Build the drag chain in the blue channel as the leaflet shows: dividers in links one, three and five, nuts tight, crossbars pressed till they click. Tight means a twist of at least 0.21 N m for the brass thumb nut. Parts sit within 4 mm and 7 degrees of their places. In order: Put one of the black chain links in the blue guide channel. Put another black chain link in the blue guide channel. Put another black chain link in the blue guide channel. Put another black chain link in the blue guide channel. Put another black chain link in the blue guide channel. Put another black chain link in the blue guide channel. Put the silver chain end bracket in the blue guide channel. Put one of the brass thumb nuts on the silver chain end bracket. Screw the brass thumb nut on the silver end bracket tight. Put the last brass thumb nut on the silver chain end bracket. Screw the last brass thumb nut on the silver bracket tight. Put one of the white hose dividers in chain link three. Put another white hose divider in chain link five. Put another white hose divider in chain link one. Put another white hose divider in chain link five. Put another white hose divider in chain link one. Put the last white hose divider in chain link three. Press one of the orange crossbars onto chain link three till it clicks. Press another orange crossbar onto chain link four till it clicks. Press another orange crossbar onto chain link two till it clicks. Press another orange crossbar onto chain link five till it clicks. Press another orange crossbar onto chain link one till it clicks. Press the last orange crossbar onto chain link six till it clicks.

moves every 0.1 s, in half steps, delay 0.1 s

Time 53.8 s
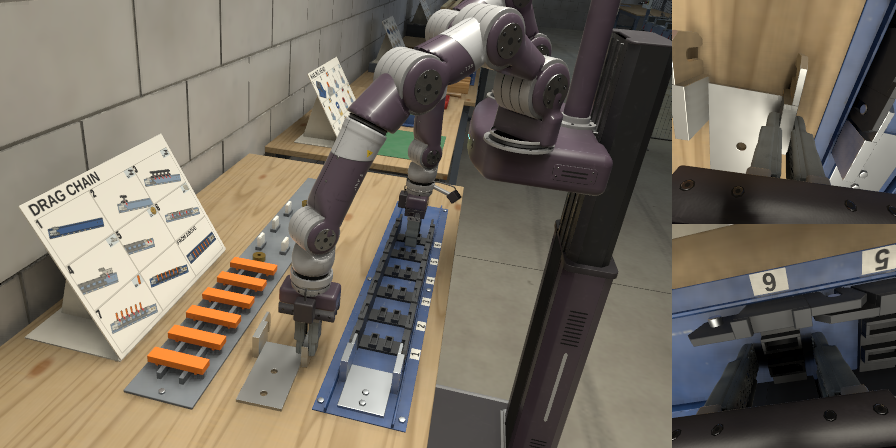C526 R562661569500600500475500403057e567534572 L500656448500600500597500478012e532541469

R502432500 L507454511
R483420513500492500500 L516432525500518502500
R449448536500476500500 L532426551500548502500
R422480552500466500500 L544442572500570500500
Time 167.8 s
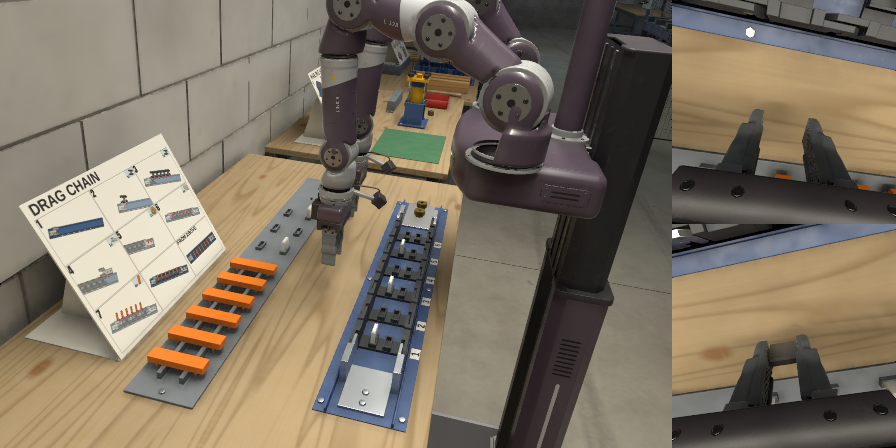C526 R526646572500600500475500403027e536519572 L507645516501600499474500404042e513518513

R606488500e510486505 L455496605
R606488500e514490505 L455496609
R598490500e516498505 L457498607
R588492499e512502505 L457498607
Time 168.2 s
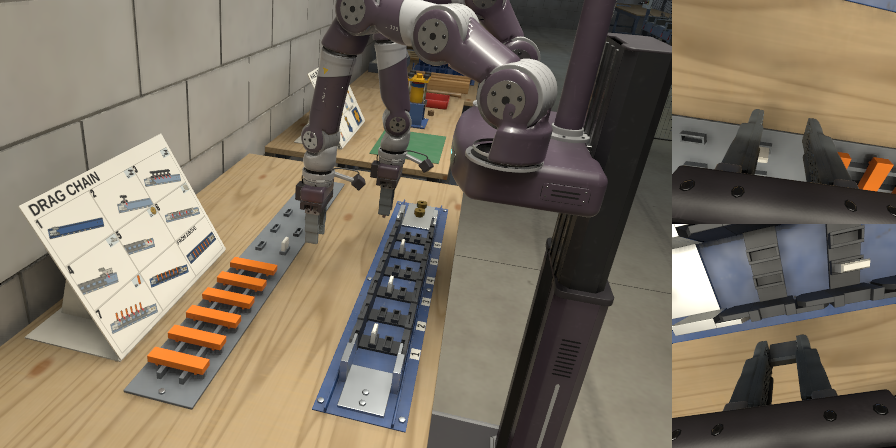C526 R548643572500600500475500403027e539517572 L497645538500600499474499404042e517522524

R568492499 L457498605
R544494500 L458498603
R524496500 L460498597
R512498499 L463498587
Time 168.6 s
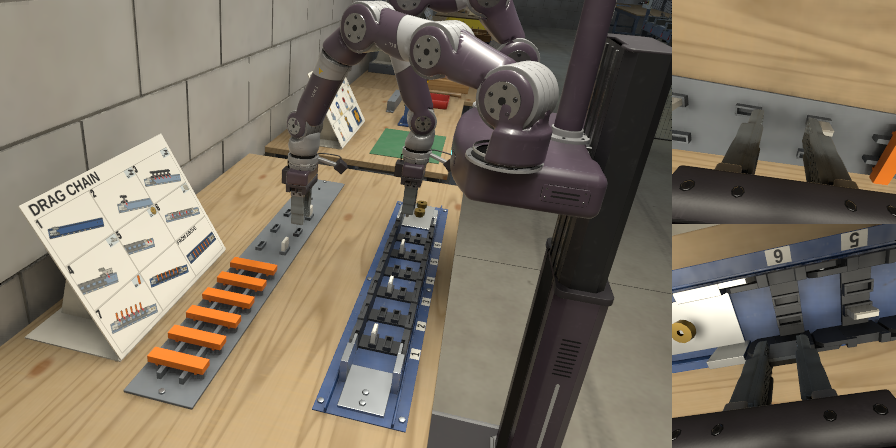C526 R558642572500600500475500403027e541517573 L488644559500600498474498404042e520532532

L470500570
L482500549
L490498525
L497498510
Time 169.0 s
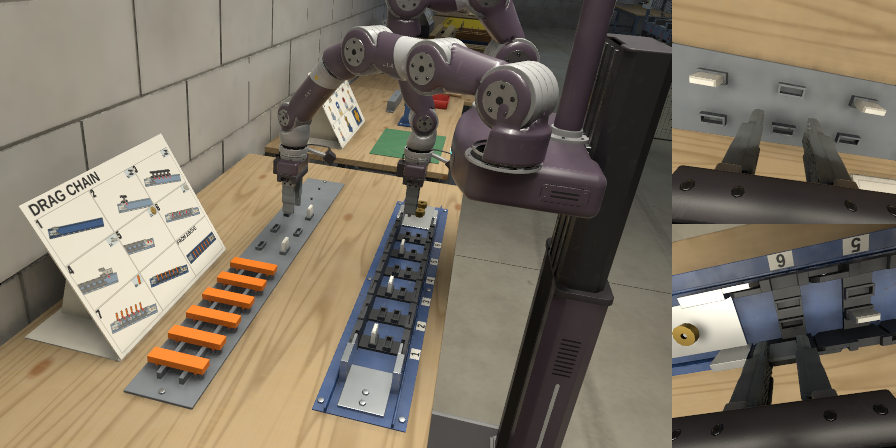C526 R559642572500600500475500403027e541517573 L483645570500600499474499403042e521542535

hold
L502500498502500500500
L500498498
hold
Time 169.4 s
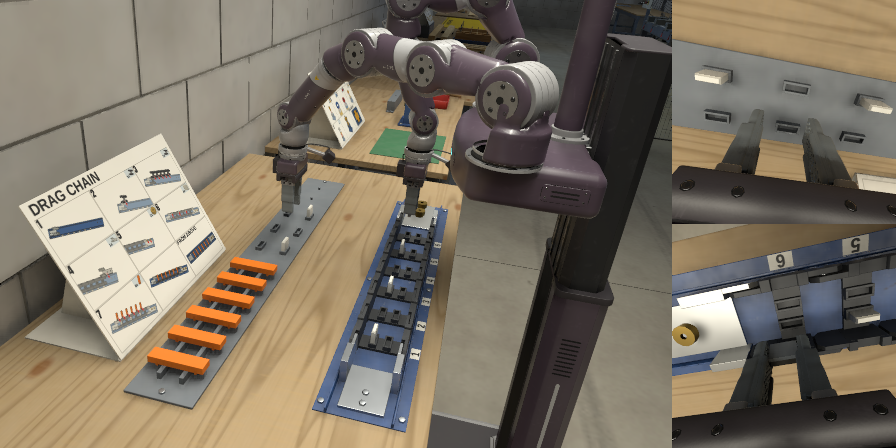C526 R559642572500600500475500403027e541517573 L483645571500600499474500403042e521542535

hold
hold
R502500496 L502498494
hold
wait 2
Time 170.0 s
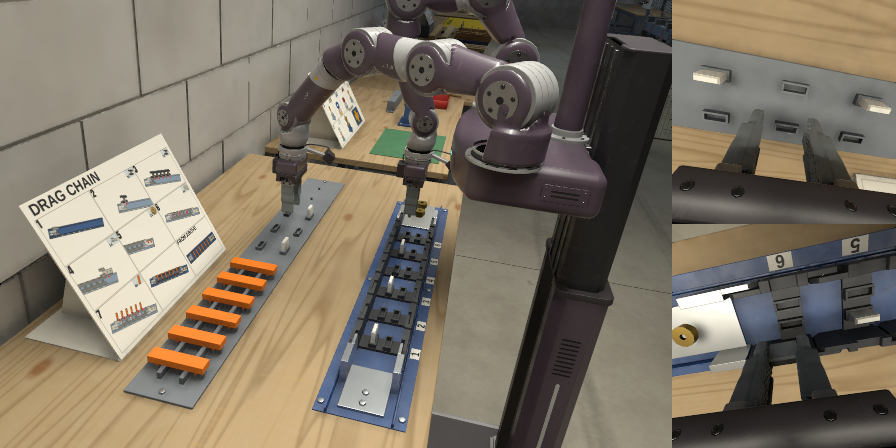C526 R559642572500600500475500403027e541518573 L483645570500600500474500403042e521541535

B500502500
B497510500
R500498496 B493524500
B489538500
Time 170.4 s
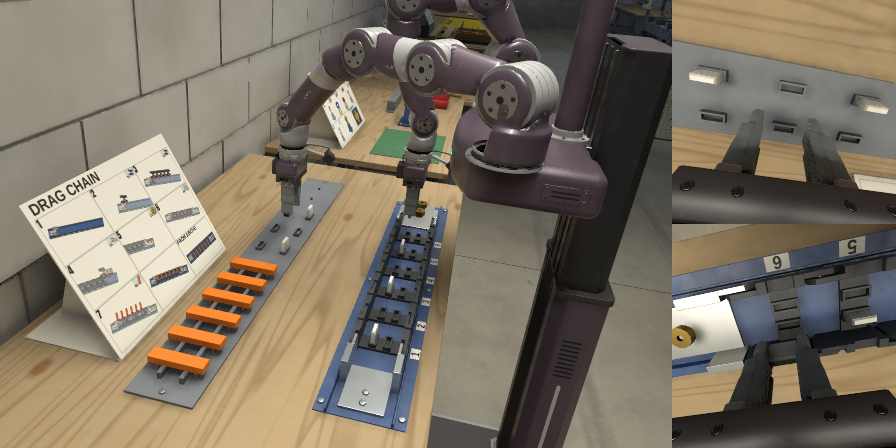C526 R559643569500600499475500403027e541517567 L483645567500600499474499404042e521541530

B487547500
L501496490 B487548500
B489540500
B493527500
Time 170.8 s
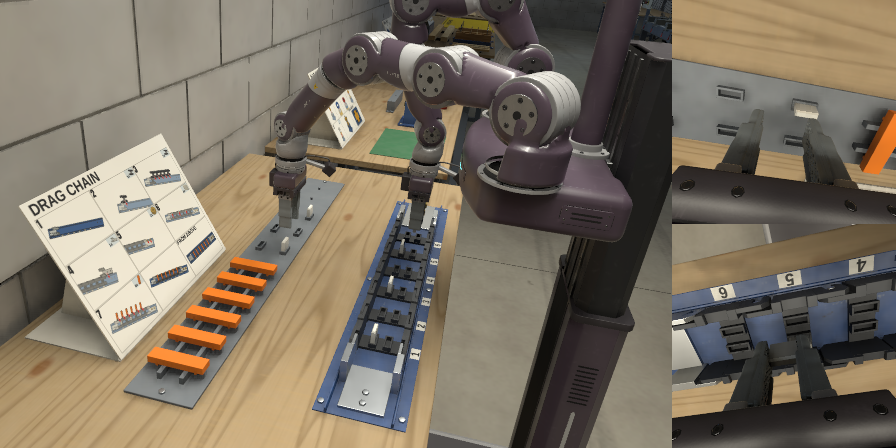C526 R559642546500600501475501403027e541517548 L483644544500600500474500403042e521542510

hold
hold
hold
hold
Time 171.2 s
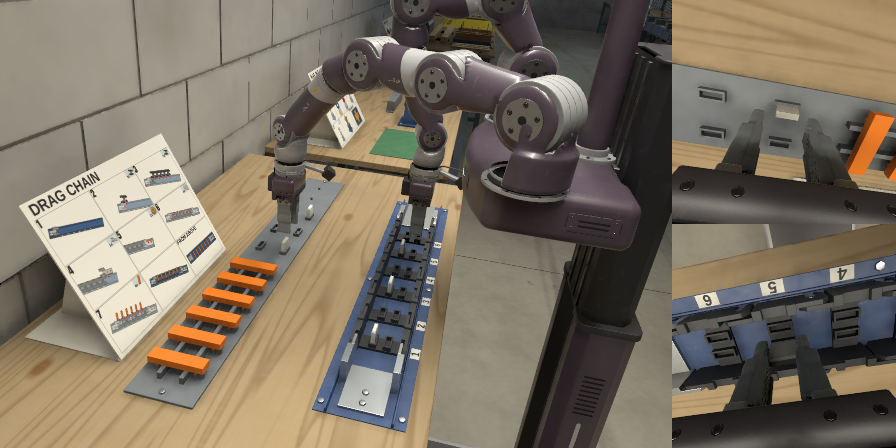C526 R559642546500600500475500403027e541518546 L483645544500600499474499404042e521542508

hold
hold
hold
hold
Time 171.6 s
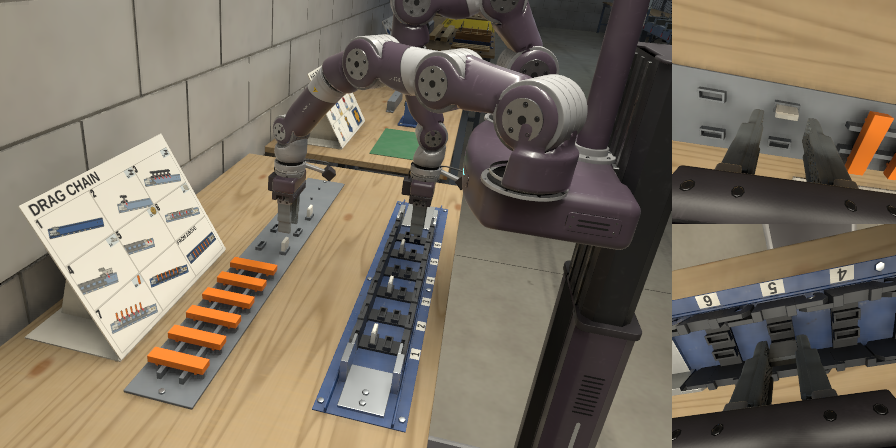C526 R559642545500600500475501403027e541517545 L483645543500600500474500403042e521542508

R502526502 L502510502
R502548502 L502522500
R502546502 L500522500
R502532500 L500512500
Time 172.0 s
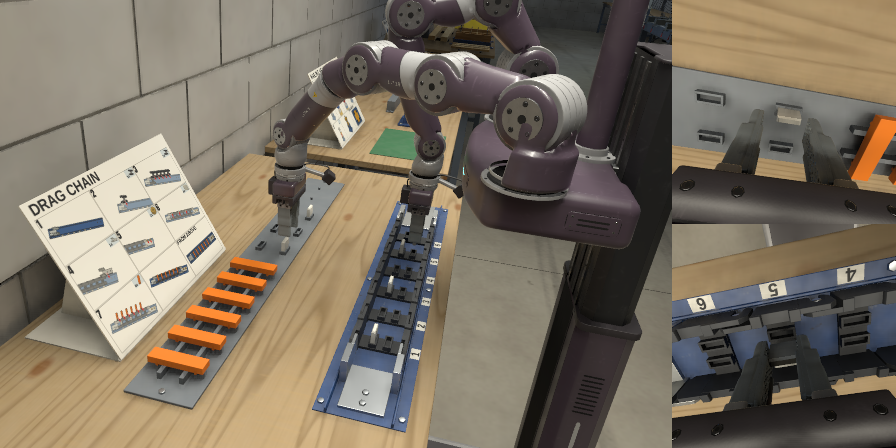C526 R559650545501600500475500403027e538526546 L483648544500600499474499403042e521545508

R502516500 L502504498
L502500498
hold
hold
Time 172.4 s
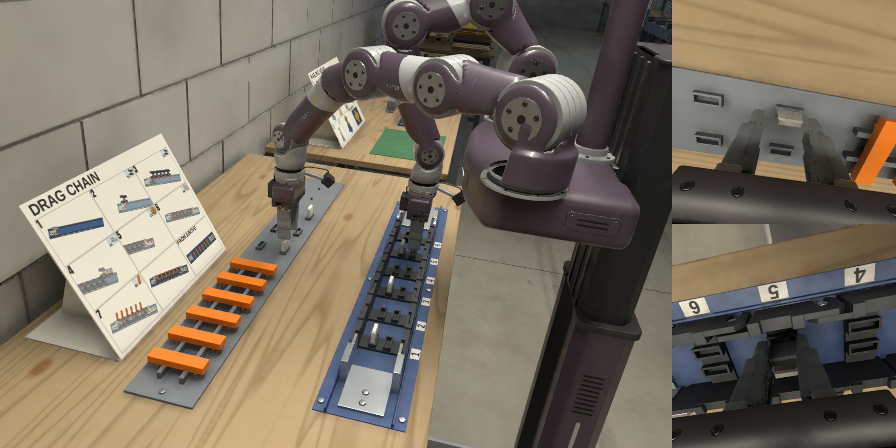C526 R559652546500600500475500403027e538528547 L483649544500600500474500403042e521546508

R500504500 L499502492
R500508500 L495508486
R500512500 L497518488
R502514500 L498526494
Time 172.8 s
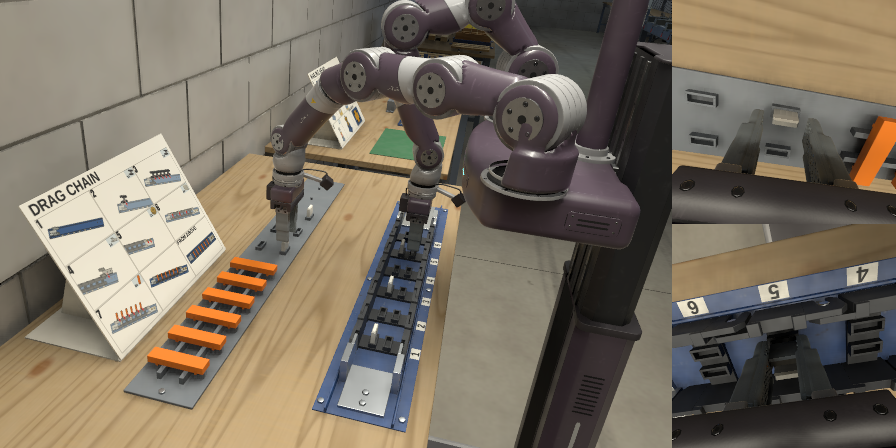C526 R559654546500600500475500403027e538530547 L482651542500600499474500404042e520548507

R502514498 L500530498
R502512498 L502530498
R502508498 L502518498
hold
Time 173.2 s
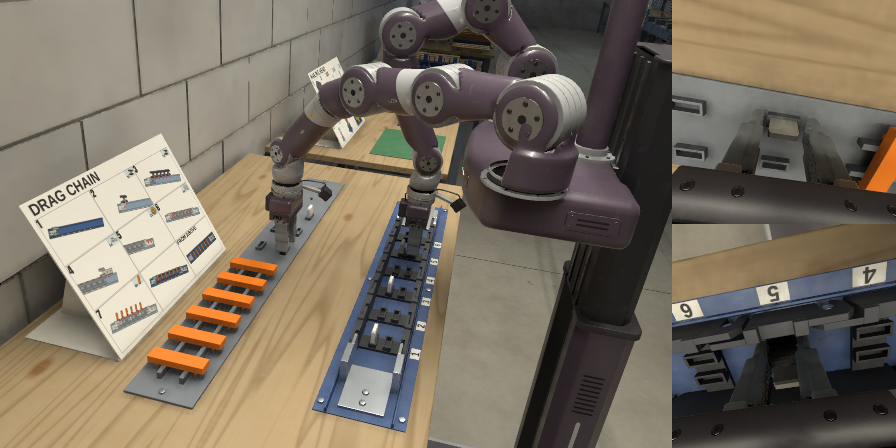C526 R559656546500600500475500403027e537533547 L482657542500600499474499403042e520554507

hold
R502500498500500500515 L502498498502502500460
L502498498502502500460
L502498498500500500469
R500500498
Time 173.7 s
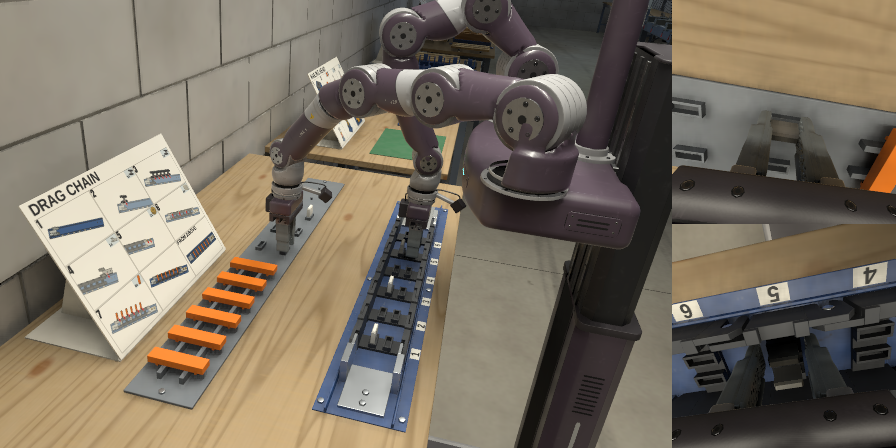C526 R559657546500600500475500403042e537533547 L482657542500600500473500404027e520554507

R500494498 L502496498
R502466498 L502484498
R496442504 L502470496
R470452524 L509452487
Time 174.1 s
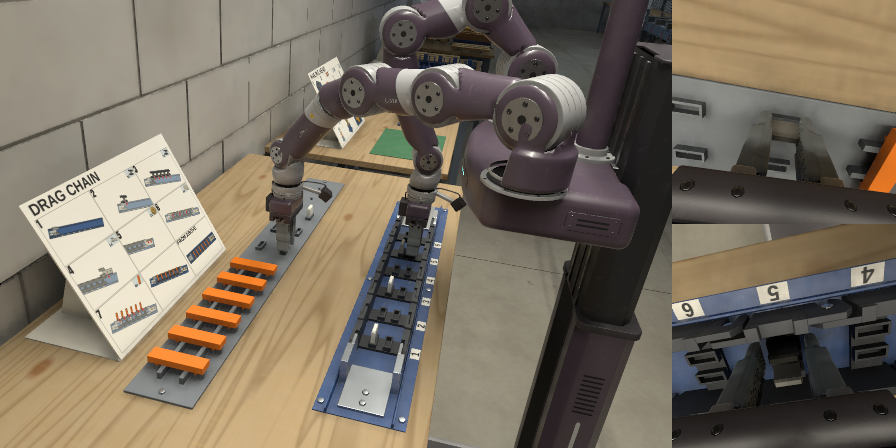C526 R559652546500600500475500403042e538526548 L482656542500600500473500404027e520551507

R440476543 L518444473
R421490558 L532452448
R415496563 L546468423
R413498563 L555482410
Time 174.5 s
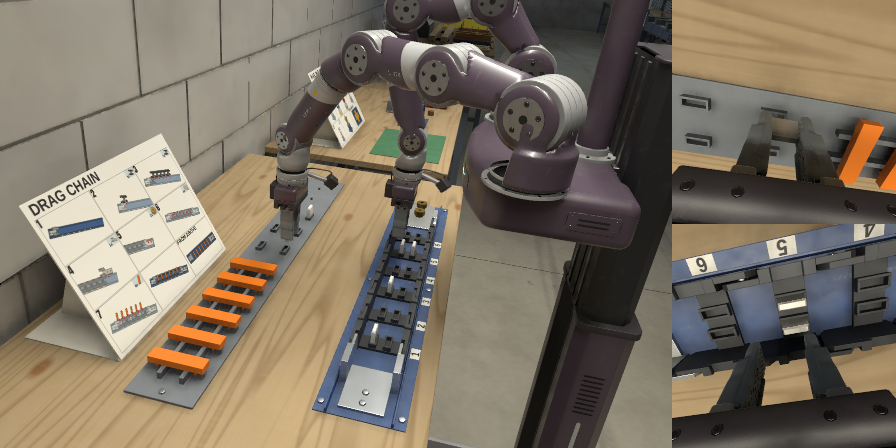C526 R546648556500600500475500403042e539521559 L487646534500600501473501404027e520532504

R413496561 L558492406
R413496559 L560498406
R413496561 L560498404498500500500
R415498561 L558500406
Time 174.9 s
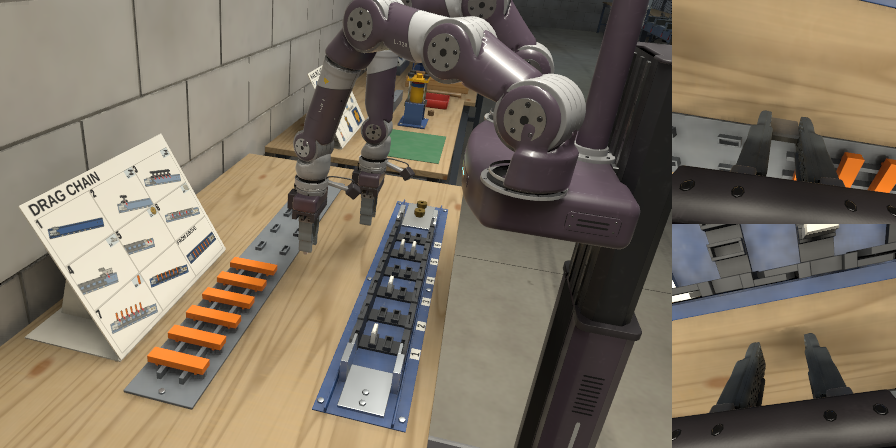C526 R527648569501600500475500403042e538522566 L499644515500600501473501404027e520521498

R417498564 L558500406
R417498562 L558500406
R417498562 L560500406
R425500554 L560500406
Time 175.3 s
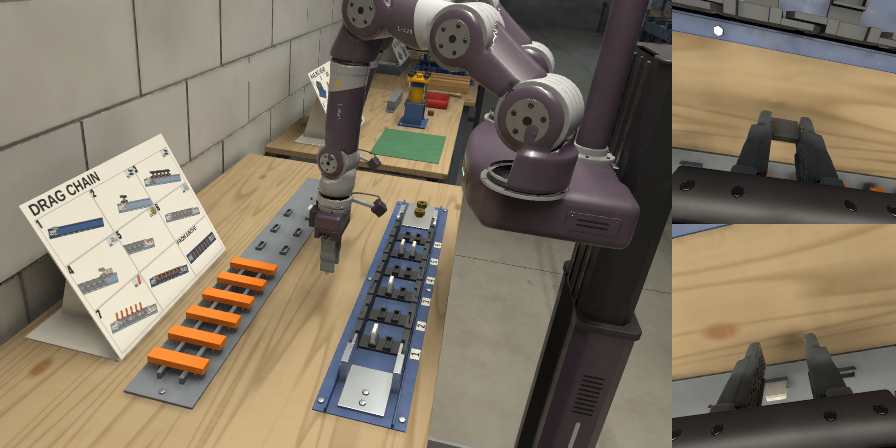C526 R508648582501600499475499403042e535528572 L511644496500600500473500404027e518517491

R438502545 L558500406
R455506533 L558500406498498500500
R474508518 L557500408
R491504507 L560504406
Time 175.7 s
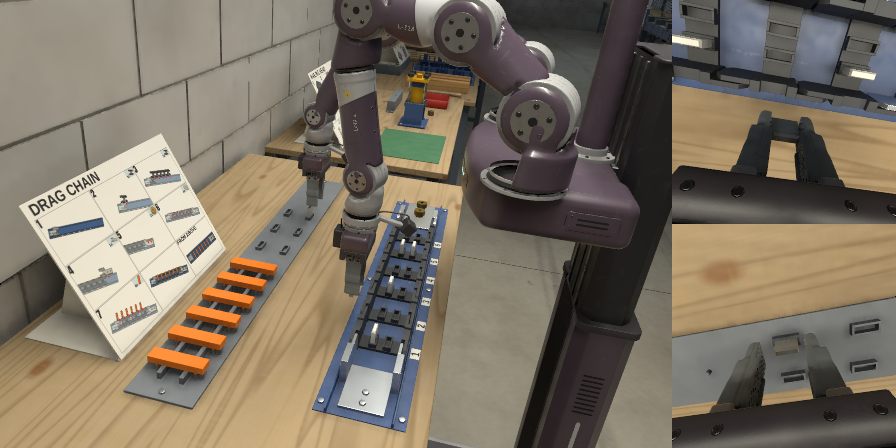C526 R496649591501600499475499403042e533535575 L523644477500600501474501403027e513518479

L557508410
R500498498 L548518422
L537528441
L521526468
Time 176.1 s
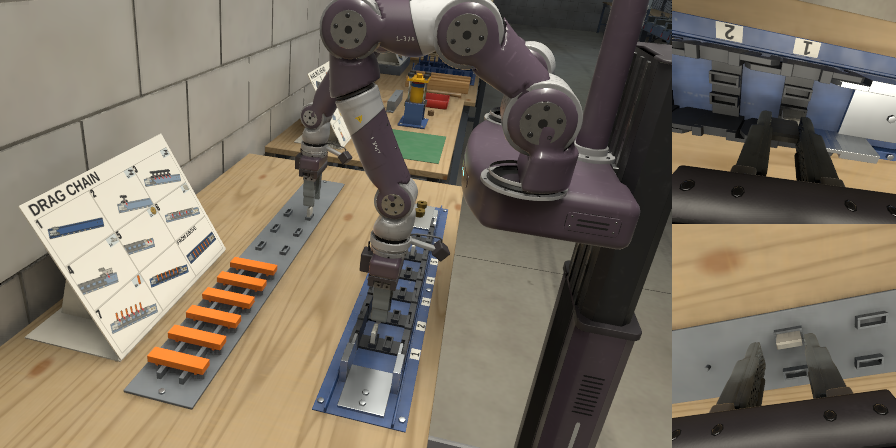C526 R496649591500600500475500403042e533536575 L534647460500600501474501403027e508527463

L507518489
L502512498
L502510500
hold
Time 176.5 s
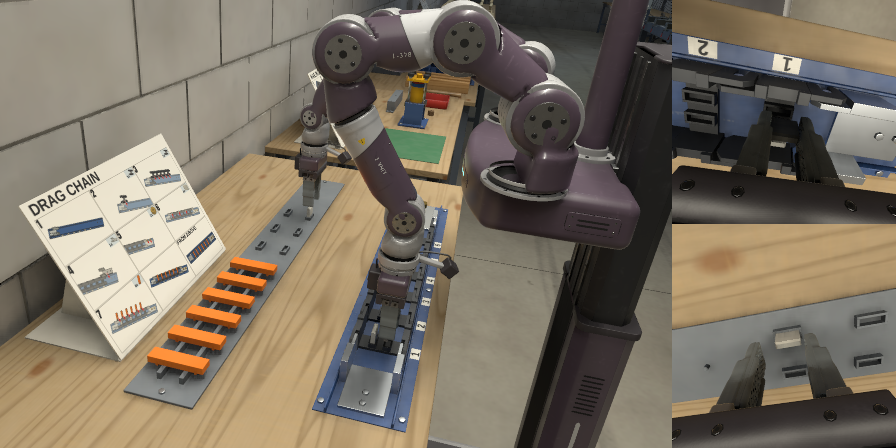C526 R495650592500600500475500403042e533536575 L535651458500600500474500403027e507531461

hold
hold
hold
hold
R502498500 L502500502
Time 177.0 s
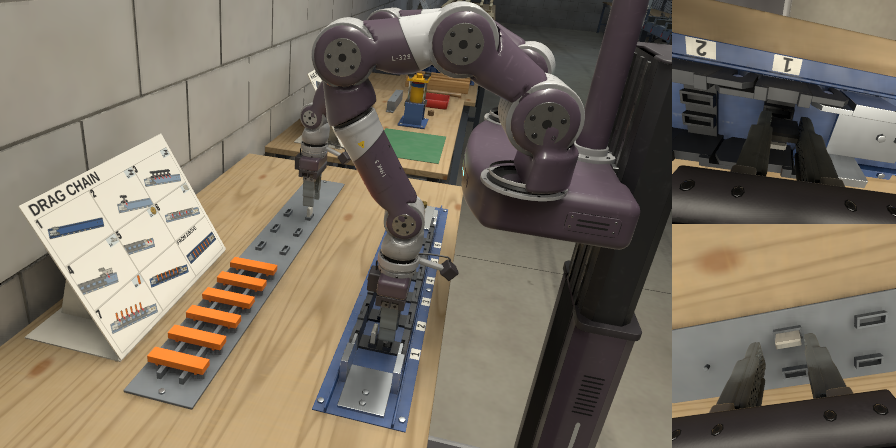C526 R495650591500600500475500403042e533536575 L535651458500600500474500403027e507531461

hold
hold
R502498500
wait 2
R498502494 L506504502
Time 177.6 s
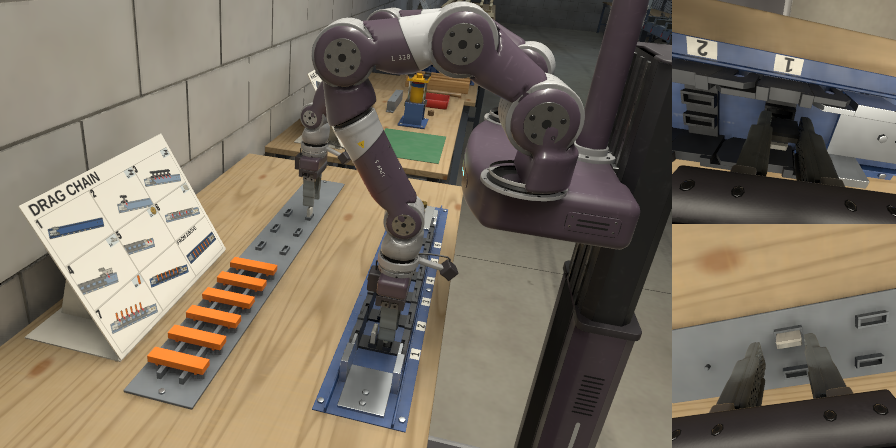C526 R496650592500600500475500403042e533536575 L535652458500600500474500403027e507531462

R497506492 L510508505
R498516494 L508512505
R500526496 L504514502
R502532498 L502516500
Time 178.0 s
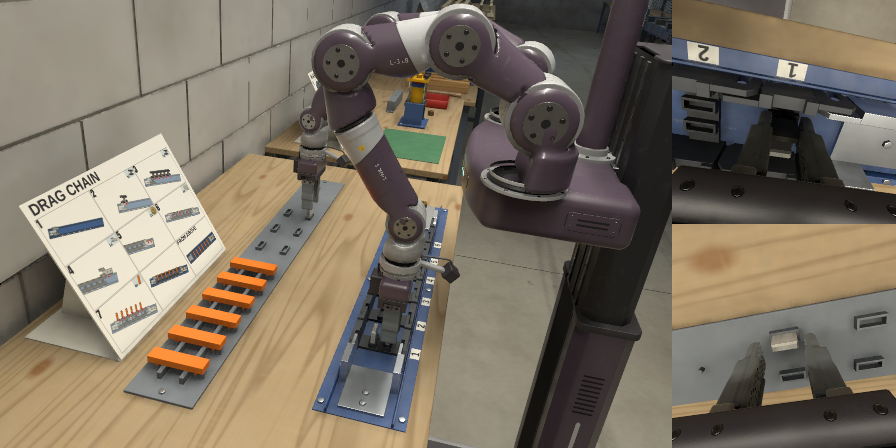C526 R495653591500600500475500403042e532539575 L537654459500600500474500403027e507534464

R502530498 L502514500
R502518498 L502508498
hold
hold
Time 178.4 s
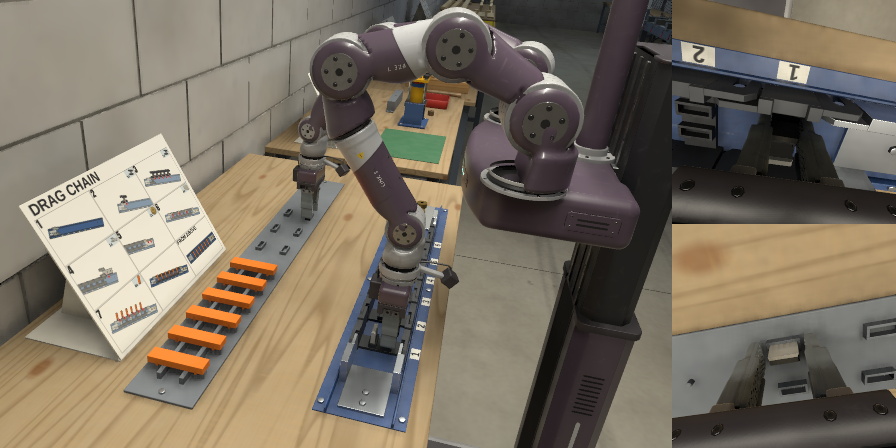C526 R495658591500600500475500403042e532543575 L537656459500600500474500403027e507536464

hold
hold
R502498500502500500460 L502502498498500500515
R502498500502500500460
R502498498500500500473
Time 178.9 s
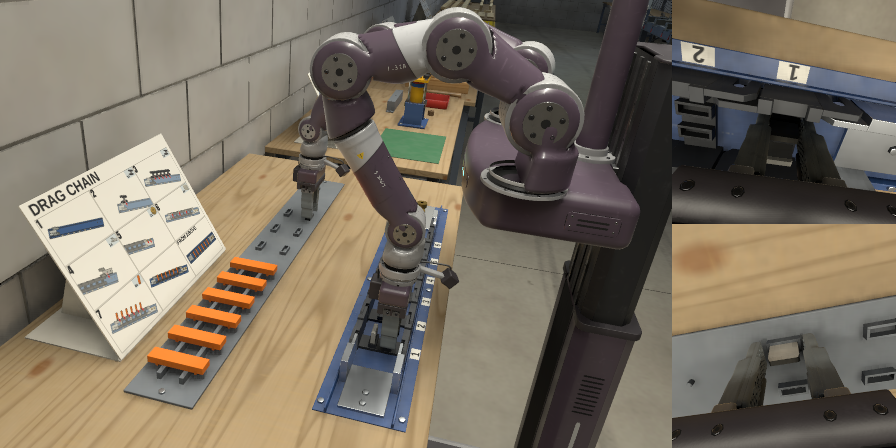C526 R495658591500600500475500403027e532543575 L537656459500600500474500403042e507537464

L502498500
R502496500 L502492500
R502484500 L500466500
R504470496 L494442502
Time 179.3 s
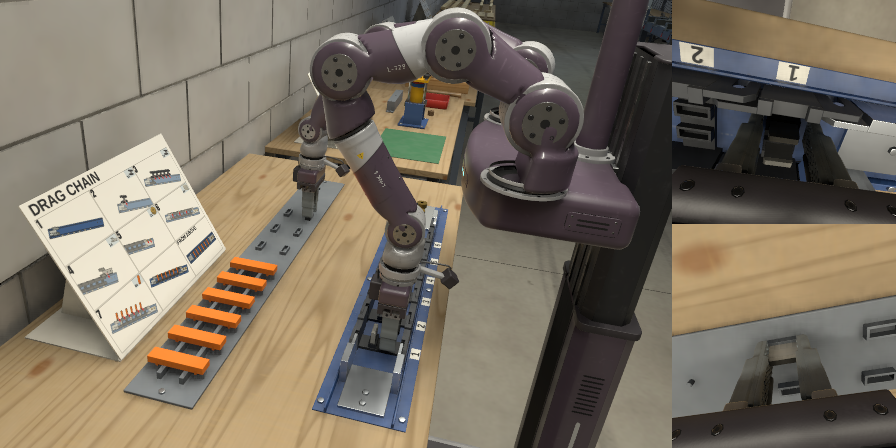C526 R495657591500600500475500403027e532542575 L537655459500600500474500403042e507534465

R509454487 L459452505
R519444469 L423474508
R531452444 L399490510
R545468419 L391496511
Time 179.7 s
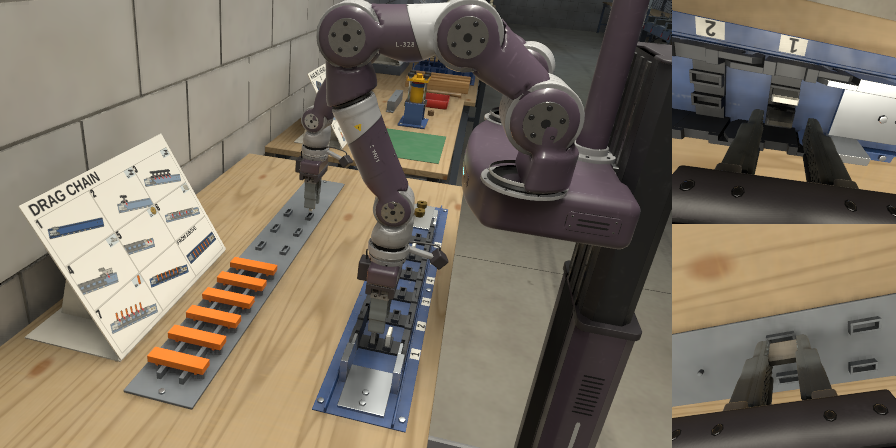C526 R497648586499600501475500403027e533530571 L525647460500600499474499403042e508522463

R554484408 L389498513
R556494406 L391498513
R556498404 L392498515502500500500
R556500404 L392496515
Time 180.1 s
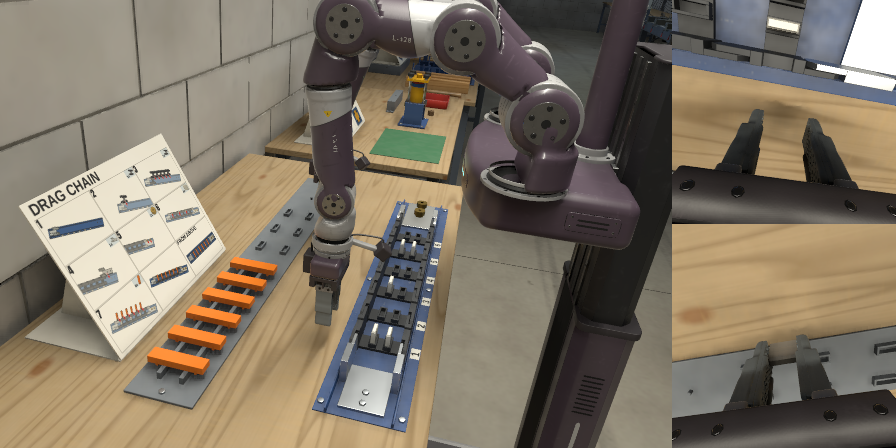C526 R508645568500600501475501403027e534522559 L502647463501600499474500403042e506521463

R556500404 L389496513
R556500404 L391498511
R558500404498498500500 L391498513
R558500404 L393498513
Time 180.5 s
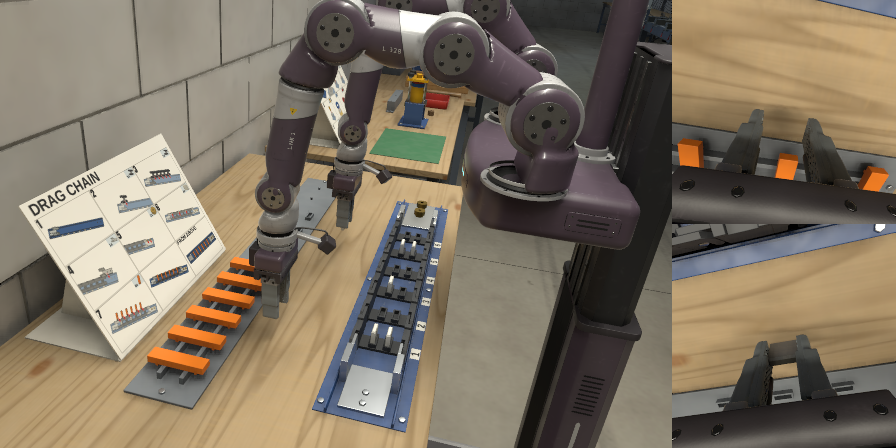C526 R520645548500600501475501403027e535519545 L478647466501600500474500403042e503526463

R558500402e524496422 L403500512e492528501
R558500404 L419504510500502504500
R558500404e543500419 L443508507e492530503
R558500404 L465510505
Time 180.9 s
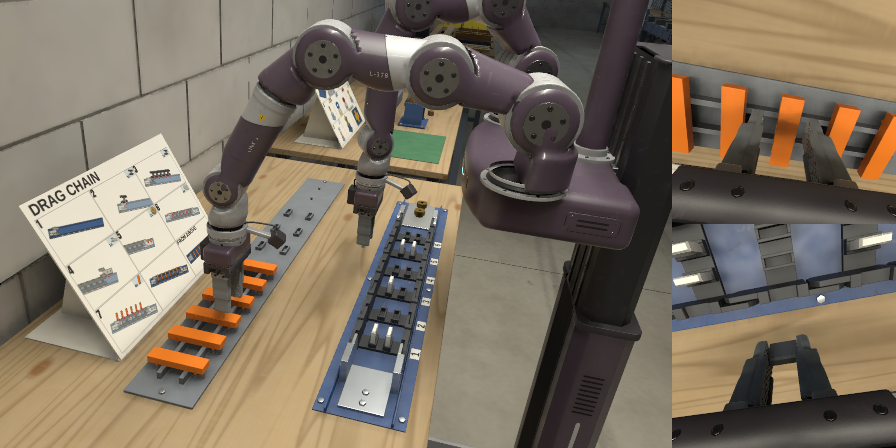C526 R531645528500600500476500403027e542518528 L458648468500600499473500404042e500536463

R558502404500500500500 L486506503
R554506408
R545514417
R535522433
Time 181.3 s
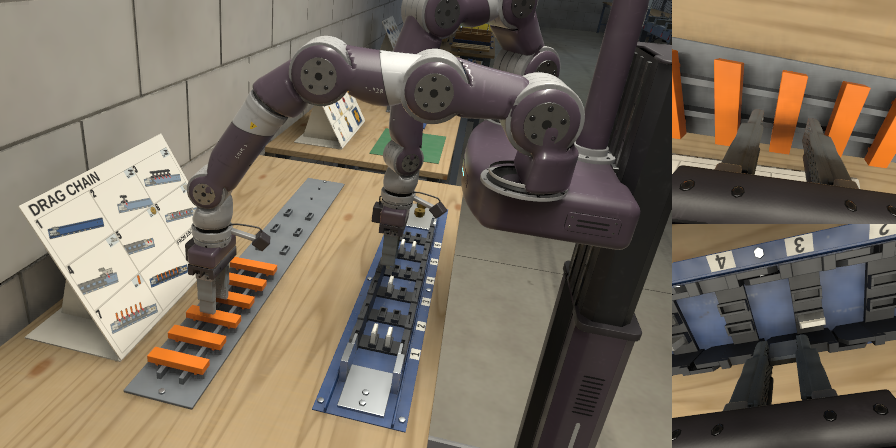C526 R543646509500600501475501403027e549520510 L455649468500600499473499404042e499538463

R519526457
R510524479
R503512492
hold
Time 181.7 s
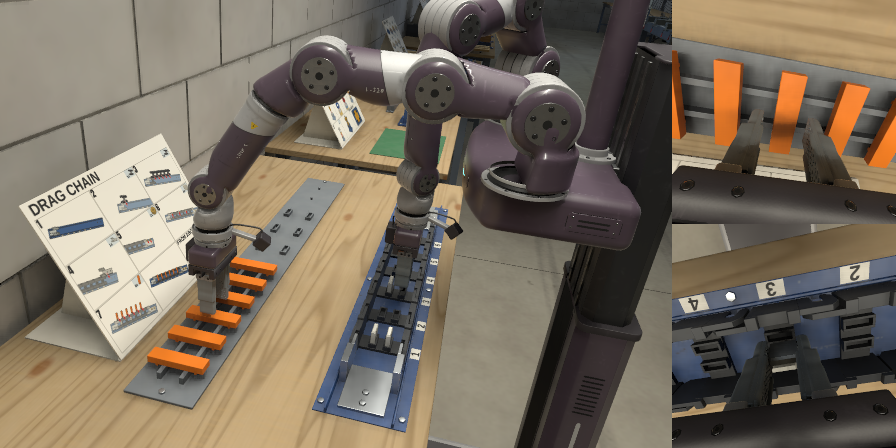C526 R547652502500600501475501403027e553525506 L455649468500600499473499404042e499538463

hold
R502500500
hold
R502500502 L502500500
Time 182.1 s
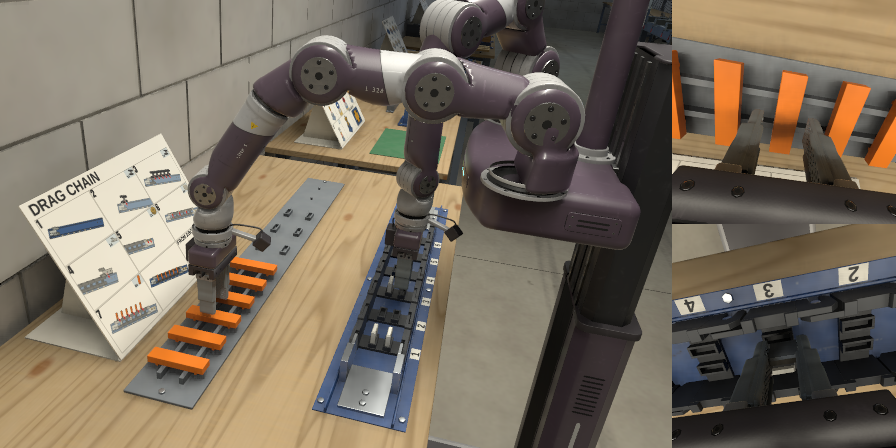C526 R547652501500600500475500403027e553525506 L455649468500600500473499404042e499538463

R504504506 L502512498
R505510510 L502526496502498500500
R505516510 L502532498
R504516504 L502530500500500500500
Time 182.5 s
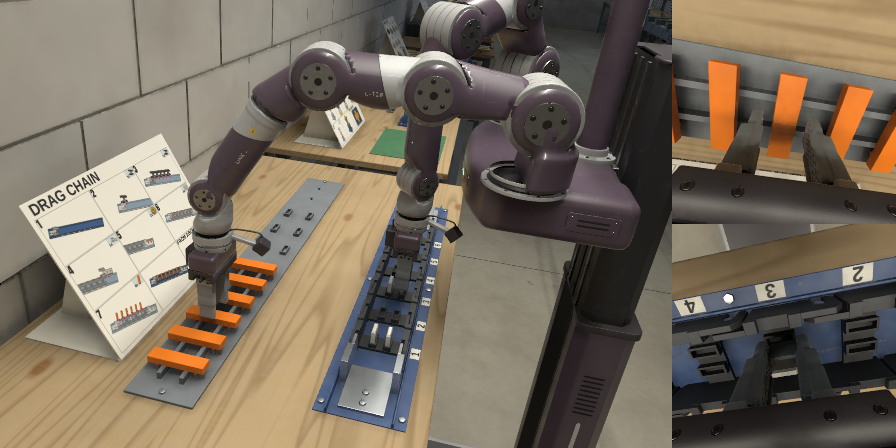C526 R547654503500600500475500403027e554528508 L455653467500600500474500403042e499543462

R504514502 L502516500
R502512502
R500508500
hold
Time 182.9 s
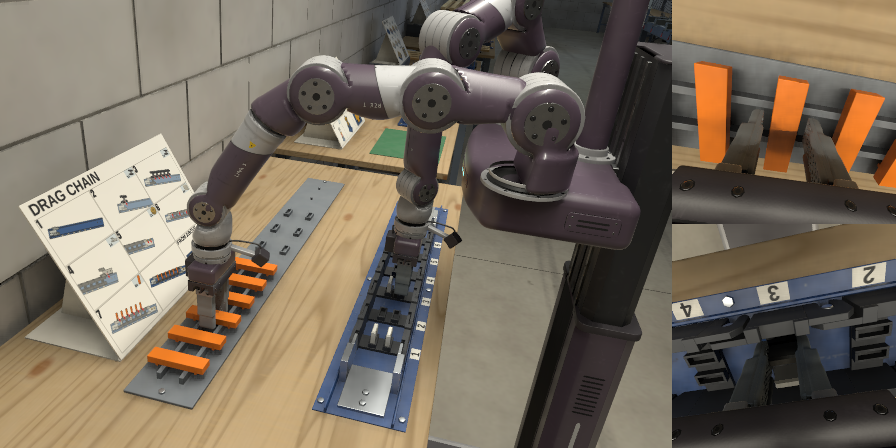C526 R547657503500600500475500403027e554530508 L455656467500600500474500404042e499545462

hold
R502504500500500500515 L502500502500500500460
L502498502500500500460
L502498500500500500475
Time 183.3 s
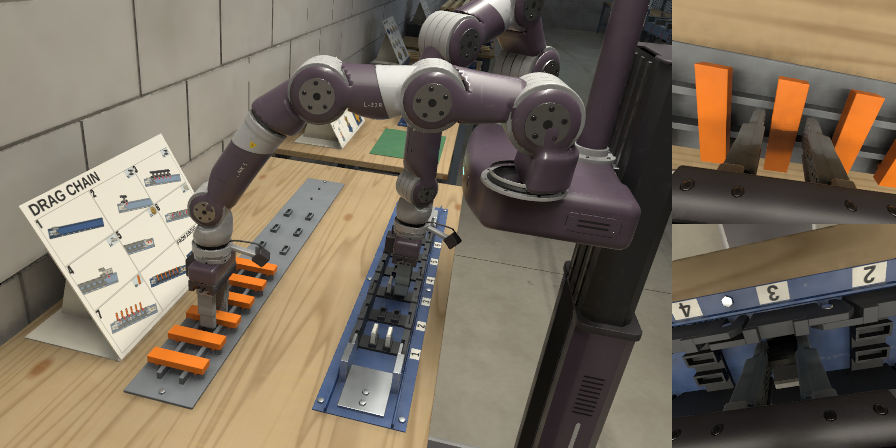C526 R548657503500600501475501403040e553530507 L455657467500600500474500404025e499545462

hold
R502492502 L502496500
R502466502 L504488502
R501442508500502500500 L506476502
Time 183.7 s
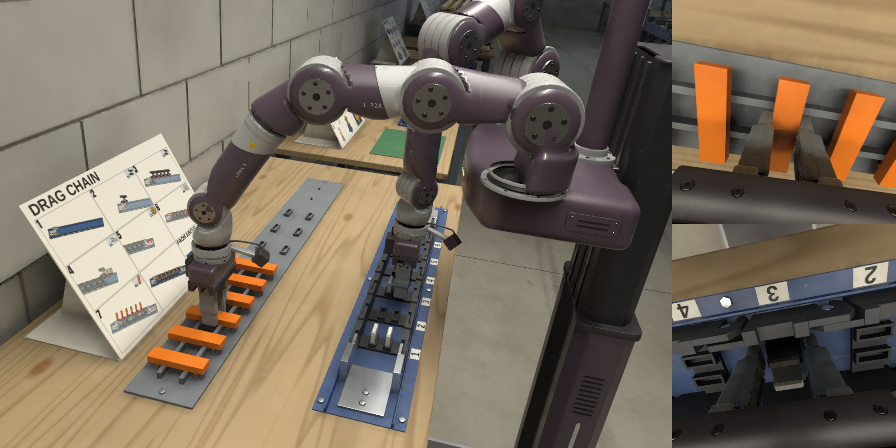C526 R548656503500600500475500403042e554528508 L455656467500600500474500404025e499544462

R495448538500508500500 L517460507
R490468573500516500500 L537448515
R486484599500522500500 L564454527
R485494607500524500500 L587472537
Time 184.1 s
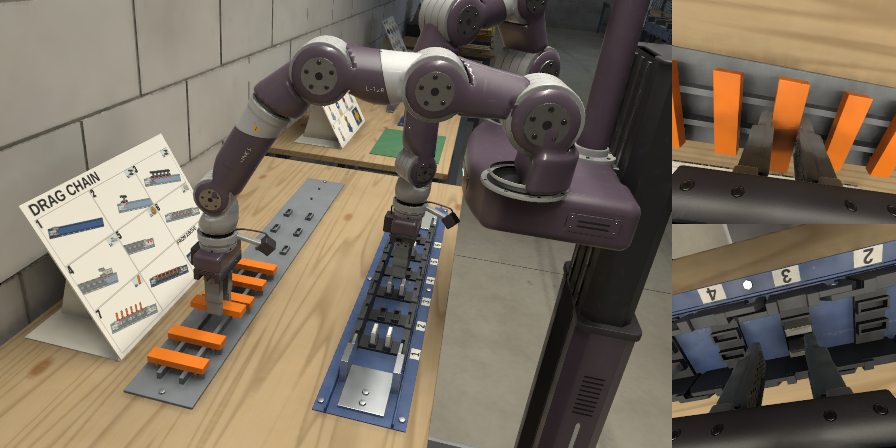C526 R545647513500600500468500405042e553520520 L460648469499600500474500404025e501532465

R487498609500524500500e457496585 L601486540e511468519
R490498606500524500500e457498585 L603494538e523462538
R488498605502524500500e478500550 L603498538e523470544
R484498605502524500500 L603498540
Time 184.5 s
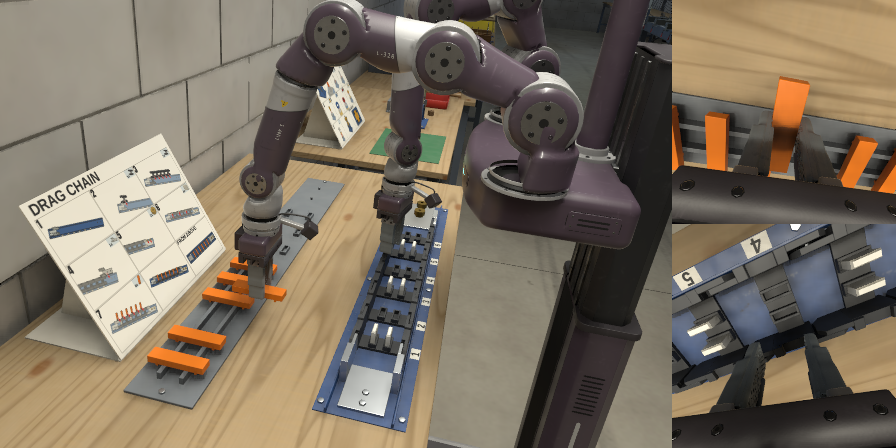C526 R542646535500600500452500412042e548519539 L481646477499600500474500404025e506522473

R488498605500526502500 L605498541
R489498607502526502500 L605498541
R487498607502524500500 L603498540
R486500605502524500500 L601500538
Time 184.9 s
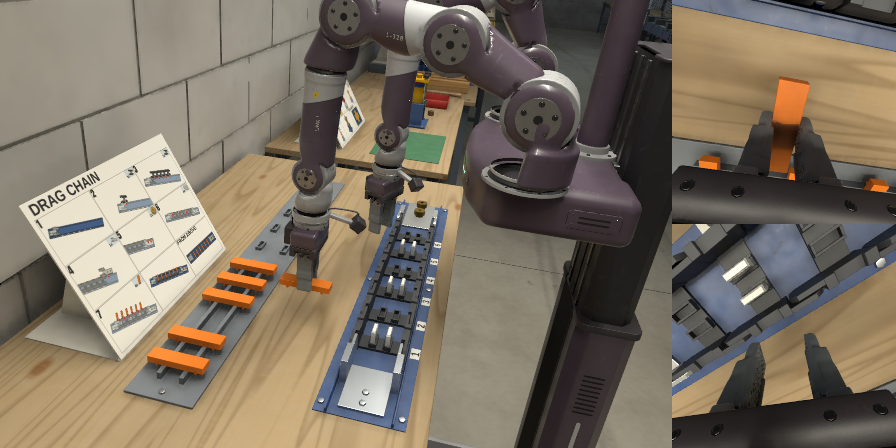C526 R538646557500600499437499422042e548519558 L503645486499600500473500404025e512519484

R486500605502524500500 L599500540
R488498605504524500500e494504580 L603498540
R490498604504524500500e511508569 L605498539
R492498602502524498500e509506537 L601498538e560504577
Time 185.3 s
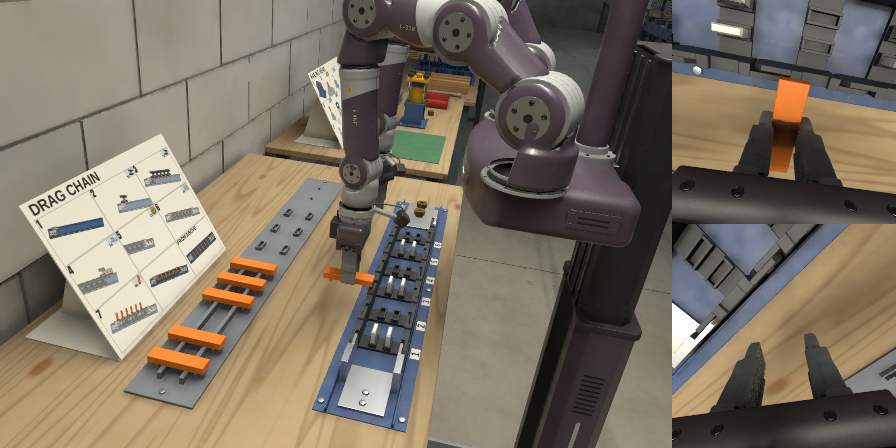C526 R533646579500600499424499434042e547520575 L524645494499600500474500404025e524518498

R489494593502522500500e516512551 L592500533e529504544
R488496579502518500500 L578502528e559506559
R492498554502514500500 L559502521e553504542
R495496534502508500500e505504510 L537498513e534502527
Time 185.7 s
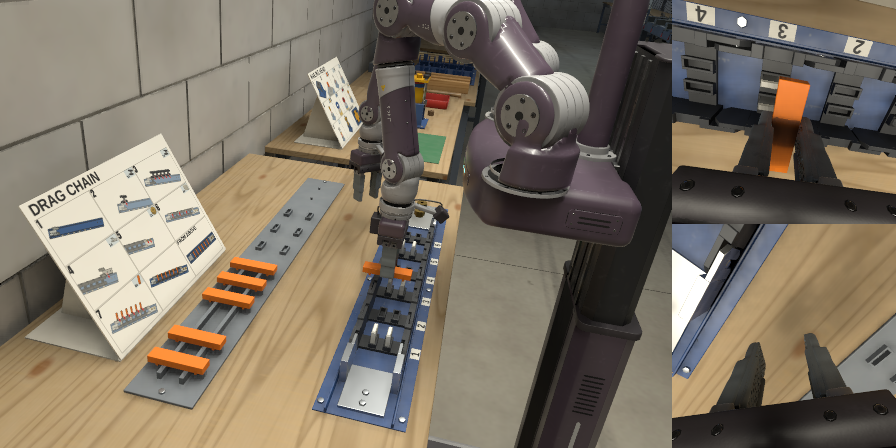C526 R530645597500600499416500446042e550522584 L541645501499600500474500404025e537519511

R499496516502504500500e501504508 L518500503e511500509
R500498504 L506500498e504500502
Le502500500
hold
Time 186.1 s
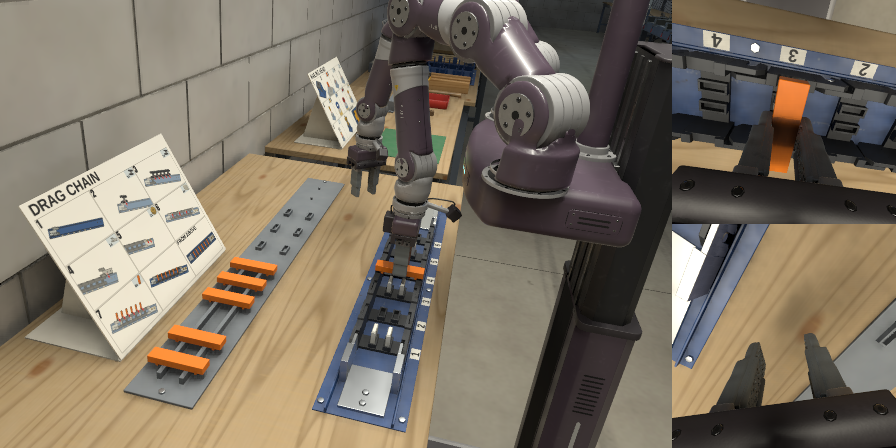C526 R530645601500600500414500449042e550523585 L545645502500600500474500404025e539519512

hold
L500504500
L496508500
L496514500
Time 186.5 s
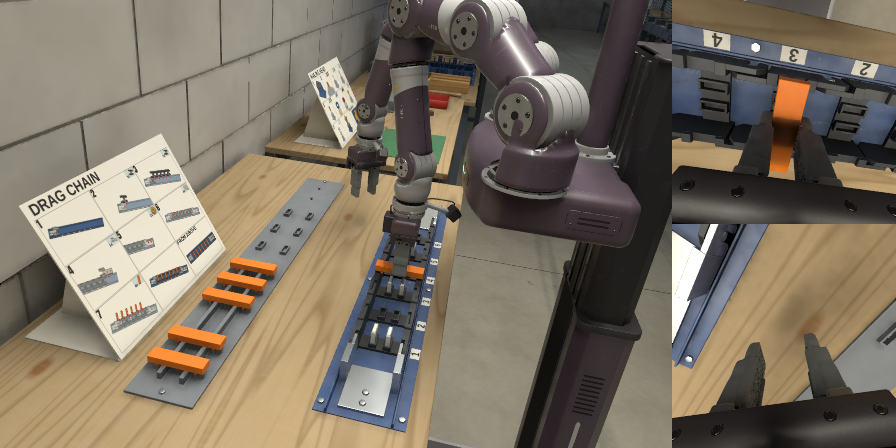C526 R530645601500600500414500449042e550523585 L545646503500600500473500404025e538521512

L498516498
L502518498
L502518498
L502520498
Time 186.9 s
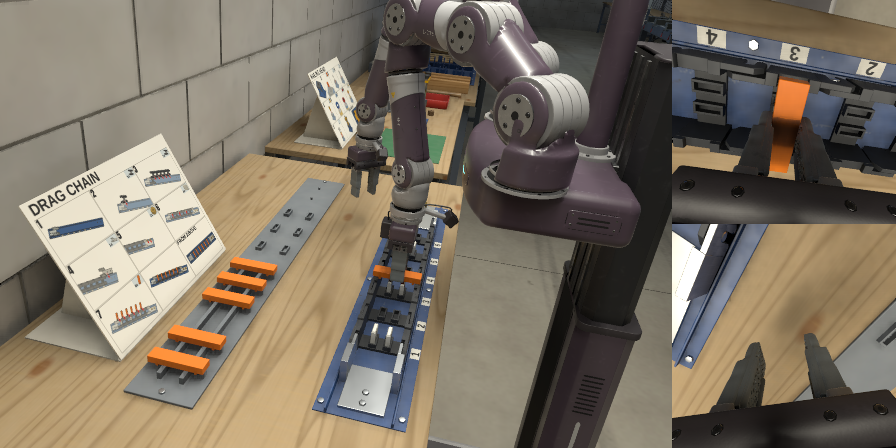C526 R530645601500600500414500449042e550523585 L544650503500600500474500404025e538524513

L502520498
L500522498
L500518498
L500506498
